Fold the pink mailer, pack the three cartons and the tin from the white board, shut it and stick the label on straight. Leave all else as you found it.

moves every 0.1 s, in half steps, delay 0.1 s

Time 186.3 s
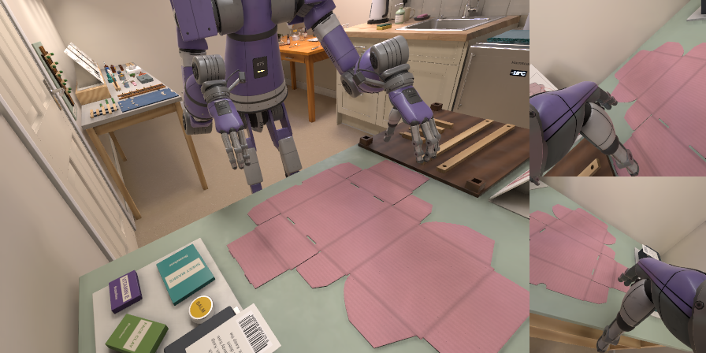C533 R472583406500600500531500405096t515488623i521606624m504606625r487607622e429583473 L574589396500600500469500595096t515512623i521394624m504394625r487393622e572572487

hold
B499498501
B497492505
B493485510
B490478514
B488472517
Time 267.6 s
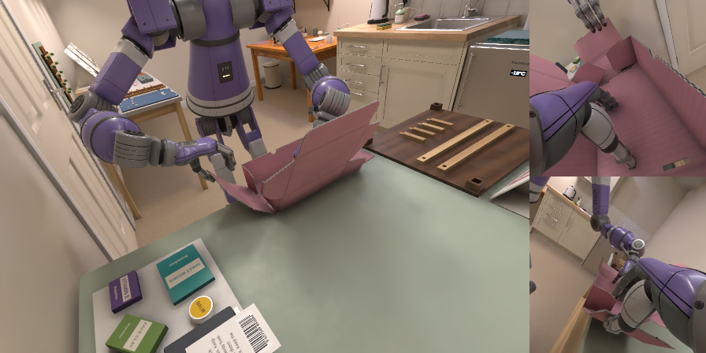C533 R459591401534592519580461545039t516514624i521568625m504568625r488569621e374552430 L517617419500600499578501563091t514505625i521399625m505399624r488399621e542573505

R528488499493492514500i500495500m500495500r500495500
R520492501495494509500i500495500m500495500r500495500
R513494501495496504500t499501500i500495500m500495500r500495500
R508498499497500503500i500495500m500495500r500495500
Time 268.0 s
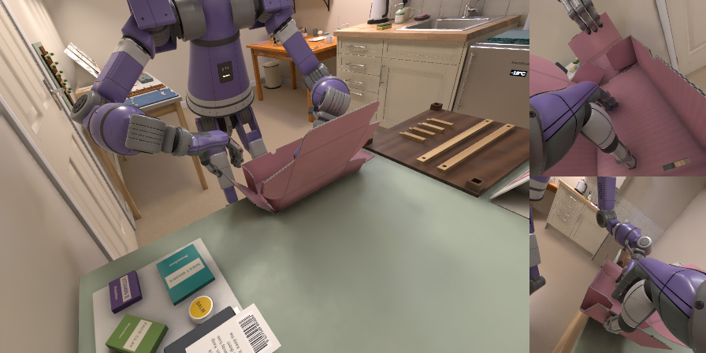C533 R464589401525595516580470551033t516514624i521562625m504562625r488563621e379551425 L517617419500600499578501563091t514505625i521399625m505399624r488399621e542573505

R506498500499500503500i500495500m500495500r500495500
R506498500499500503500i500495500m500495500r500495500
Ri500494500m500495500r500495500
R506498500499500503500i500494500m500495500r500495500
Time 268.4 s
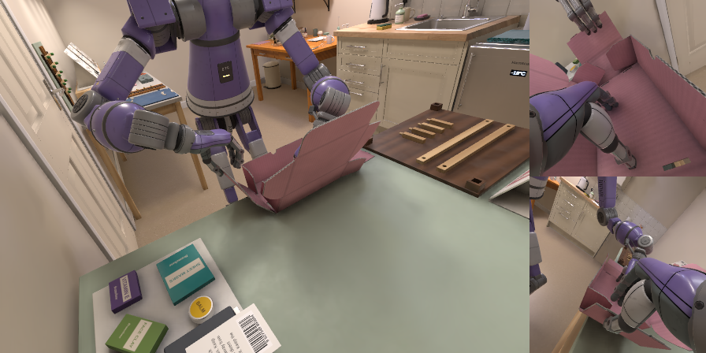C533 R465588401523596515581472552027t515514625i521556626m504556626r488557622e380550424 L517617419500600499578501563091t514505625i521399625m505399624r488399621e542573505

R506498500499500503500t500507499i500499499m500500499r500494500
R512498504498500505500t500515498i500496497m500499498r500495500
R516496508494500507500t501525495i499492495m500497497
R522494512493500509500t502532491i499487494m500493497
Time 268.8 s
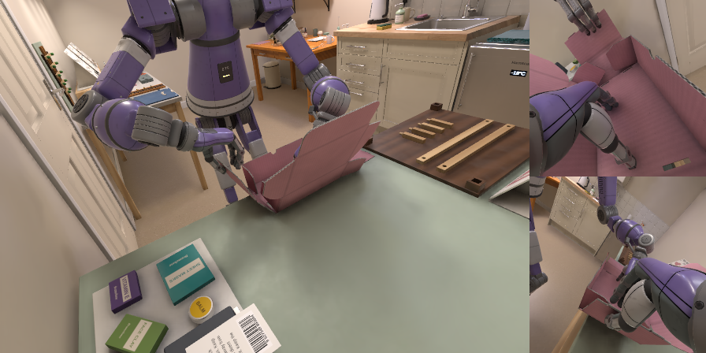C533 R467588401521597513582475552015t516522624i521551624m504553624r488550622e381550423 L517617419500600499578501563091t514505625i521399625m505399624r488399621e542573505

R528494515492500512500i499489495
R530494516493500514500t502519493i499487495m501493498r500497500
R528494516492500512500t502519493i498484494m501492498
R522496512495500509500t502520493m501492498
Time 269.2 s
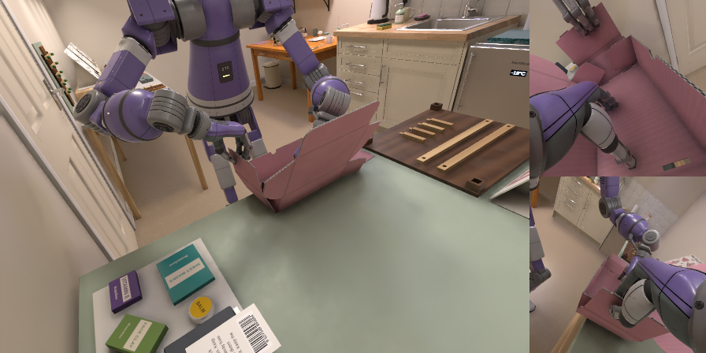C533 R472586404512599508583486553000t516534622i520547623m504548623r487549622e384550421 L517617419500600499578501563091t514505625i521399625m505399624r488399621e542573505

R514500507496500506500t502523491i499483492m500491497
Rt502525491
Rt502526490i498483491
hold
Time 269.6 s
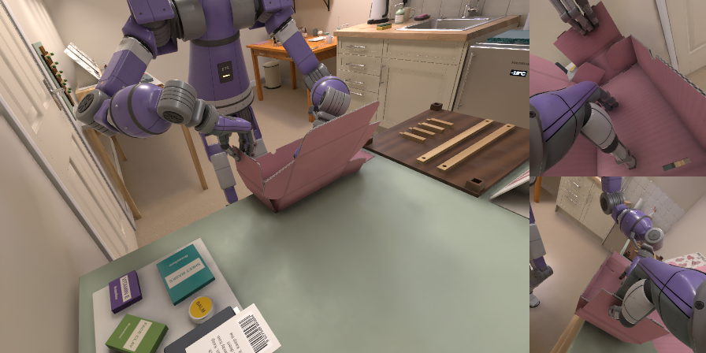C533 R474586406508600505584490554000t516533623i520545624m503545624r487547622e387550420 L517617419500600499578501563091t514505625i521399625m505399624r488399621e542573505

R504504500
R510510504498500505500
R519518509494500511500
R526532515489500520500
R528544516486500523500r501496498
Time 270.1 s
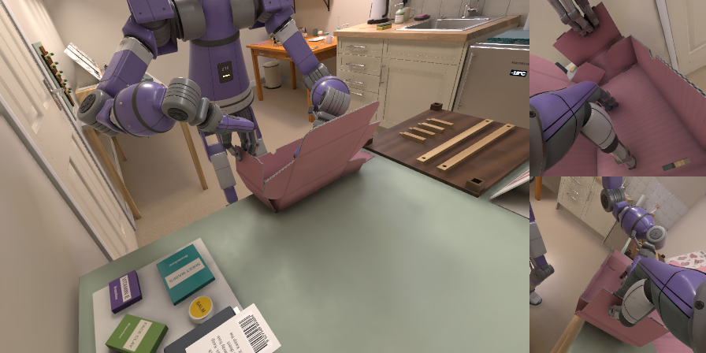C533 R476586407505600503584494554000t516533623i521545624m503545624r487547622e389550419 L517617419500600499578501563091t514505625i521399625m505399624r488399621e542573505

R523552514486500523500
R517552510489498520500
R511538506495498509500m501495497r500499500
hold
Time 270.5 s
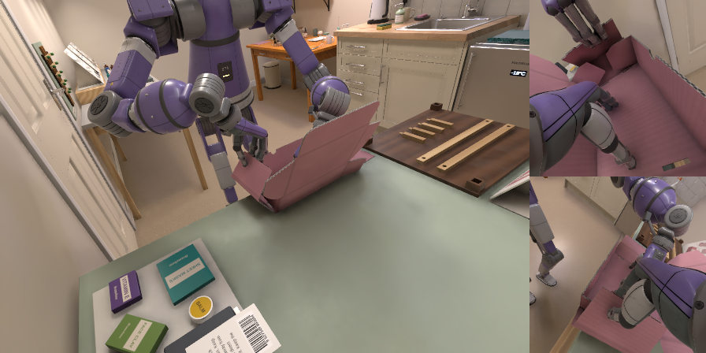C533 R479594409487599491583516553003t516528623i521548625m504543624r488546621e397551417 L517617419500600499578501563091t514505625i521399625m505399624r488399621e542573505

Ri497479489m501497498r500501500
hold
hold
Rr501496498
hold
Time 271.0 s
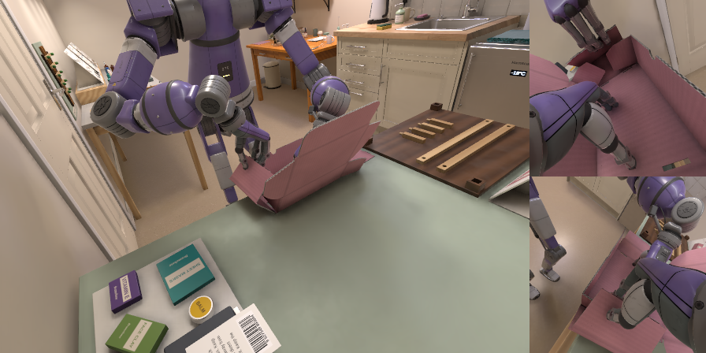C533 R479595409485598490583518553004t516527624i521548625m503543624r488546621e398552417 L517617419500600499578501563091t514505625i521399625m505399624r488399621e542573505

Rr500497499
hold
R505508502505500496500
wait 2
R503506501506498493500t502524493i498485493m501498499r501499499
R500504500507498491500t500507499i499495498m500499500r500499500
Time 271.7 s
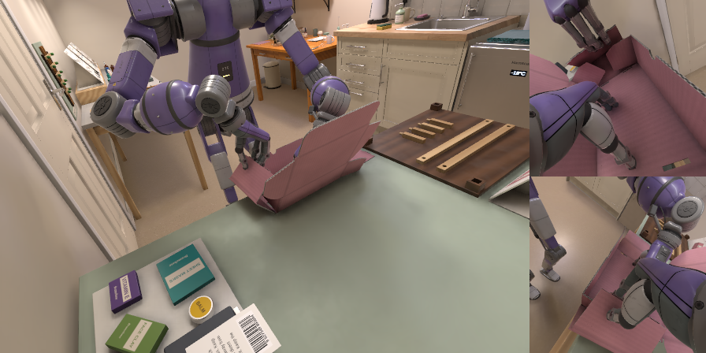C533 R479595409484598490583519552004t516527624i521548625m503543624r487546621e398552417 L517617419500600499578501563091t514505625i521399625m505399624r488399621e542573505

R499502498t500499500i500501500m500501500r500501500
R497502497507500491500t500499500m499502500r500502500
R494498496t500499500i500502500m500502500r500503500
R490496491505500491500i500502500m500503500r500503500
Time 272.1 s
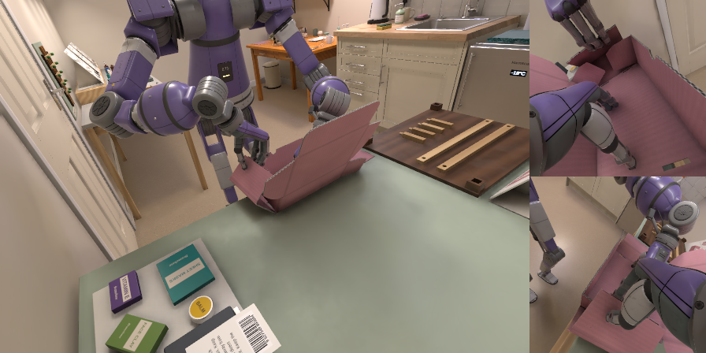C533 R479595409488599492583514553008t516523624i521549625m503545624r487547621e396552417 L517617419499600499578501563091t514505625i521399625m505399624r488399621e542573505

R482492488507498491500t500497499i500509500m499509500r500507500
R473488481510500487500t500492499i500515501m499518501r500517500 L503508503
R467488477509500485500t499487500i500519501m499522502r499523501 L503492503
R464490476509500485500t499482499i500518500m500521501r500522500 L503470503
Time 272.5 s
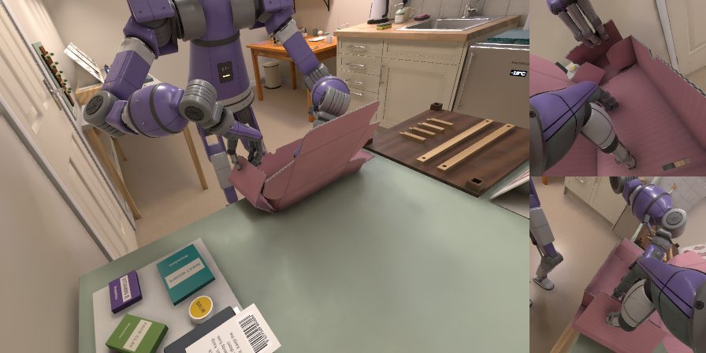C533 R475593407495600497584506554021t516520624i521557625m502554624r487555621e391551418 L517617419500600499578501563091t514505625i521399625m505398625r488399621e542573505

R467482479510500487500t500478499i500520500m502519501r500521500e466482506 L502438499
R473466483508500488500t500482499i500521500m502519500r501515500 L500420500t500501499m500501500
R482440488t500488501i500521500m501518501r500519500 L500444500t500501500
R489424494t500492500i500516500m500520500r500516499 L501478502
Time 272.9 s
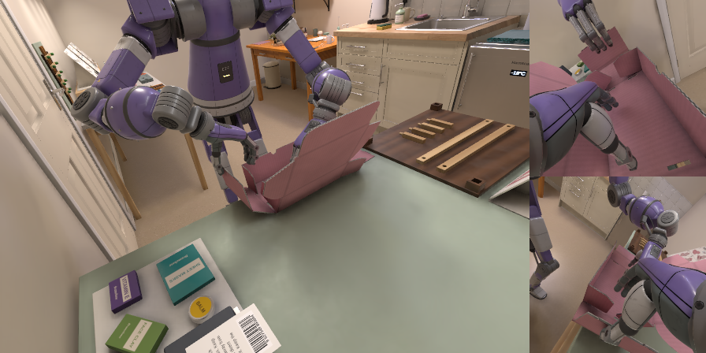C533 R469588402505600503584494554070t515496623i521583626m503580626r487583622e384547420 L517607419500600500578500563093t515506625i521399625m504398625r488399621e544571504

R497444497m500515499r500513499
R500480500t500499500i500506500r500508500
Rt500501500
Rt500503501
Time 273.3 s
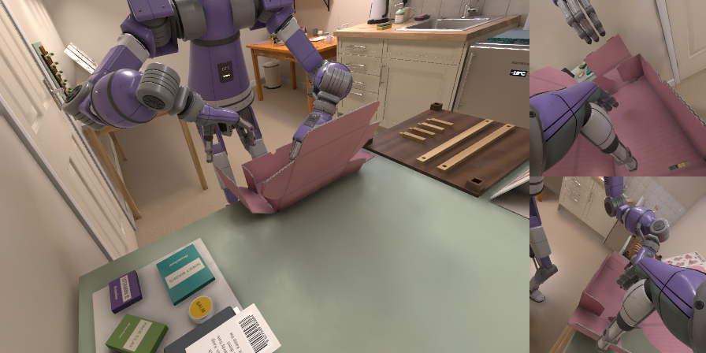C533 R468577402506600503584493554096t515489623i521600626m504601625r487600621e383544418 L517604419500600500578500563094t515507624i521399625m504398625r488399621e545570503

R504504500t500503501 L503498503t500498500i500503500m500503500r500503500
R532510504499506503500 L528482525t500493500i500509500m500509500r500509500
R562518509498512505500 L557466550t500489500i500512500m500513500r500513500
R579522513496514506500t500501500 L571460566498498501500t500490500i500511500m500513501r500513500
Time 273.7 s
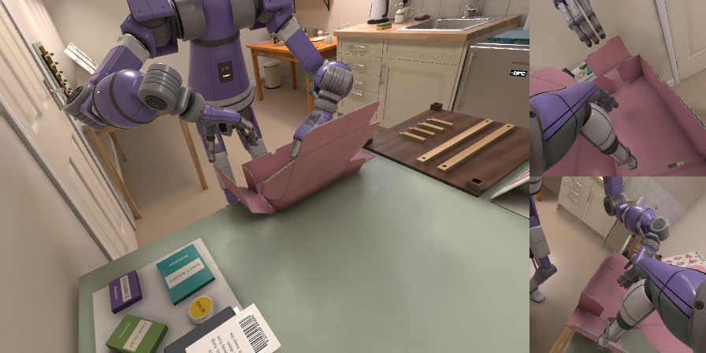C533 R470578402505600503585494553095t515492624i521601626m504601625r487602622e385544417 L519602421500600500578500563087t515504625i521404626m504402625r488402621e547570505

R581524514496512506500 L568460571499496503500t500490500i500505500m500505501r500505500
R573530515498512505500 L557468580498490505500t500497500i500505500m500505500r500504500
R568540517497510503500 L552474589496486506500t500497500i500503500e521478608
R559558523498506501500 L550478596494482507500t500501500i500501500m500500499e511474621
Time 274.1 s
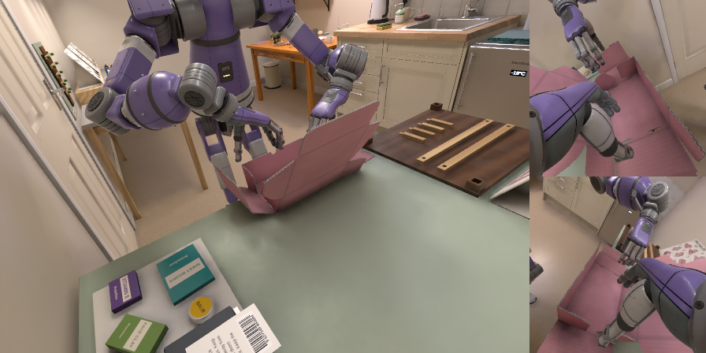C533 R486583404501600501590499544093t515493624i521601626m504601625r487602622e398549415 L533594436498600498575502566064t515493625i521414625m504413626r488413621e556565521

R549572523 L545480588494484507500t500494500i500503500m500501500
R534580519500502500500 L530488557496490506500t500500499i500501500
R521580513 L511498521499496503500t500498500i500502500
R509578505 Li500499500
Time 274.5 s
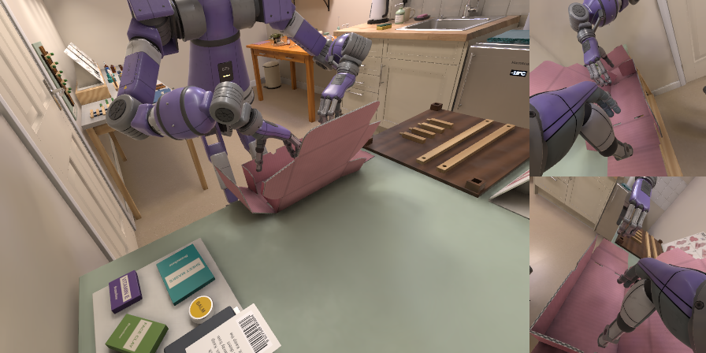C533 R496597409500600501591500542094t515493624i521601626m504601625r487602622e406556418 L542590452494600493568509573059t515490625i521417625m504415625r488415621e557559542

R503572501
R500564500
R501558502 L500500500
R500544500
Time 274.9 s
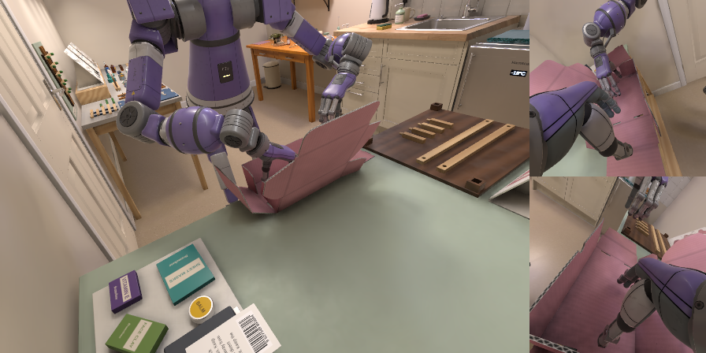C533 R498612409500600501591500542094t515493624i521601626m504601625r487602622e408561422 L542590453494600493567509573059t515490625i521417625m504416625r488415621e557559543

R498534501
R497522499498500501500
hold
Rm499501502
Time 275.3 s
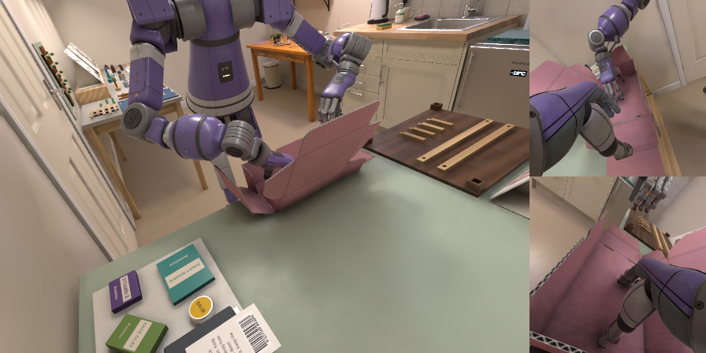C533 R498617410502600500591498542094t515492624i521601626m505600624r487602622e409562423 L542590453494600493567509573059t515490625i521416625m504416625r488415621e557559543

Ri500500499
Ri500500499m499502502
Ri500501499
Rt499502501i500502498m498502502
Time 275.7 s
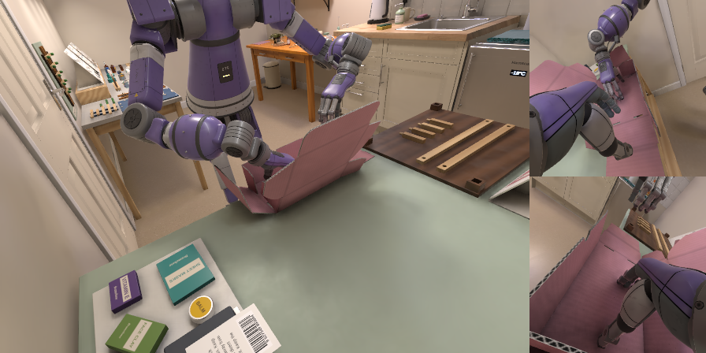C533 R498617410502600500591498542093t515491624i521599626m505600625r487602622e409562424 L542590453494600493567509573059t515490625i521416625m504416625r488415621e557559543

Ri500503497m498503502 L503500497
Ri500505497
Ri500505497
Ri500502500m498503502
Ri500499502
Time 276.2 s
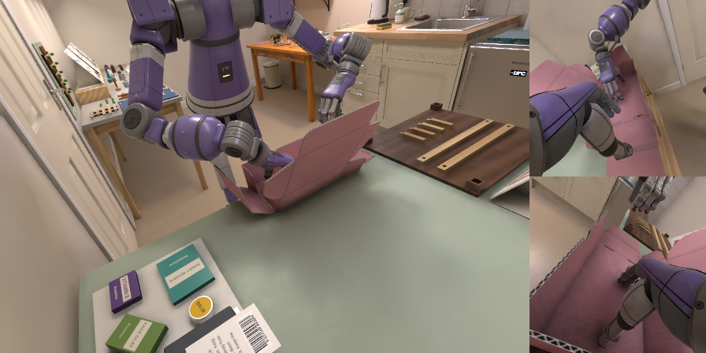C533 R498617409503600500591498542094t515492624i521603624m505600625r487602622e409562424 L542590453494600493567509573059t515490625i521416625m504416625r488415621e557559542

Ri500497502m497504502 L502504504505492507500
Rt499502500m497504501 L500510515510478520500
L497514523516466528500
Rm497504501 L496514528517462532500
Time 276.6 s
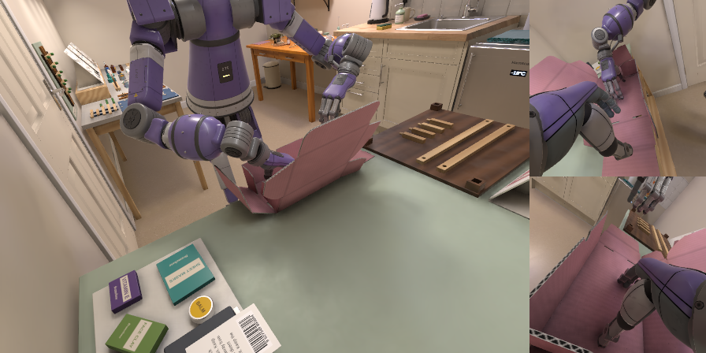C533 R498617409503600500591497542093t515492624i521601626m505600626r487602622e409562424 L541590454489599496561510578059t515490625i521416625m504416625r488415621e556560544

L496514528517462530500
Rt499502501m497505501 L498516527517462532500
L496516528517462532500
L497516529517462530500
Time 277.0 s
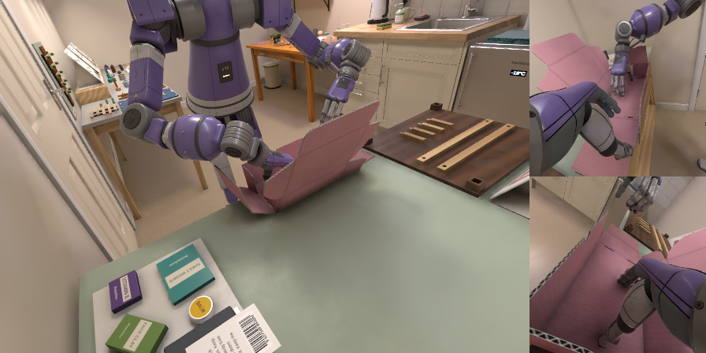C533 R498617410503600500591497542093t515492624i521601626m504600626r487602622e409562424 L539593461466594502535511593059t515490625i521416625m504416625r488415621e550561552

L497516529517464530500
L497516529517464530500
Rm497505500 L496518528517464530500
L495518530517462532500e453508532
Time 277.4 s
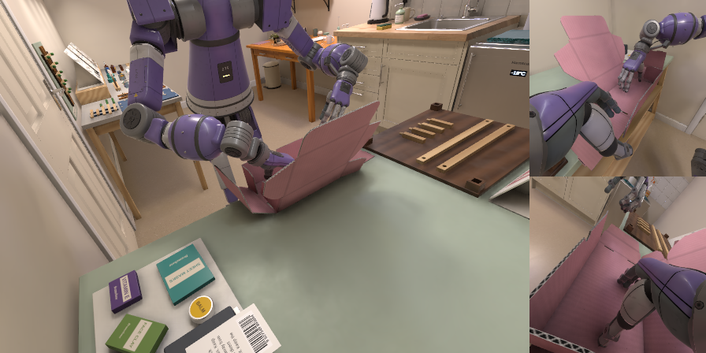C533 R498617410503600500591497542093t515493625i521601626m504600626r487602622e409562424 L538596467446584500507504600059t515490625i521416625m504416625r488415621e543562560

L495516530517462532500
Rm496506500 L495516530517464530500
L495520530516464528500
L496528528516466528500
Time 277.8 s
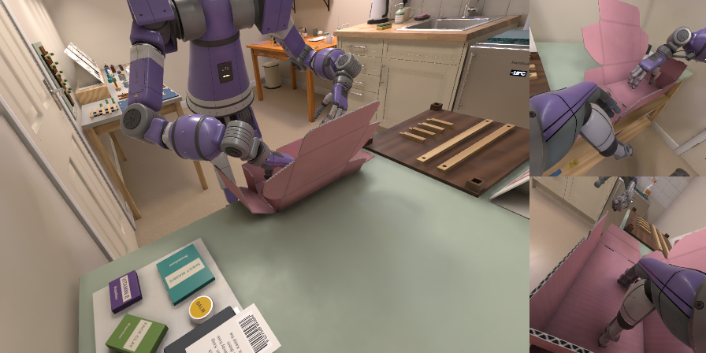C533 R498617410502600500591498542093t515493625i521601626m504601625r487602622e409563423 L536599473429570492480490597059t515490625i521416625m504416625r488415621e533563567

L489540515513476521500
Rm497505501 L482552499506488510500
Rm498505501 L471550482
L459532469
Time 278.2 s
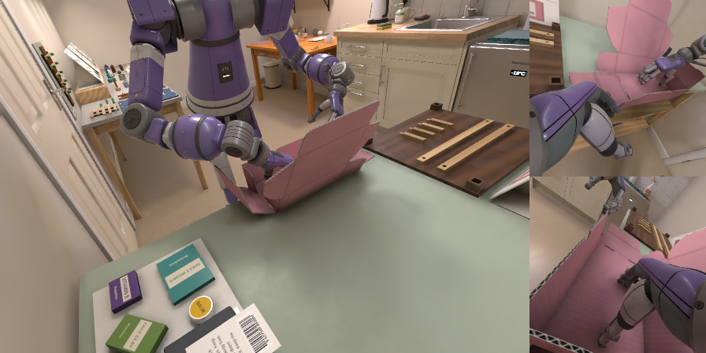C533 R498617410502600500591498542094t515493625i521601626m503602625r487602622e409563423 L533606477422560484465478591059t515490625i521416625m504416625r488415621e525564570

L465514463
Rt499501500 L485504459497500497500
Rm498504502 L510502455492498497500
L527500454490498498500
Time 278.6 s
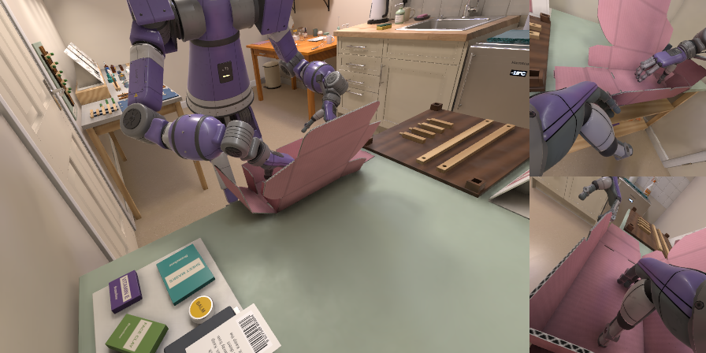C533 R498617410502600500591498542094t515493625i521601626m503602625r487602622e409563423 L526610470422560484465479591059t515490625i521417625m504416625r488415621e523568566

L530500451490498498500i500499500
Rt500501500m498504501 L520502444490494498500
L503504445490488498500
L488504444490486498500
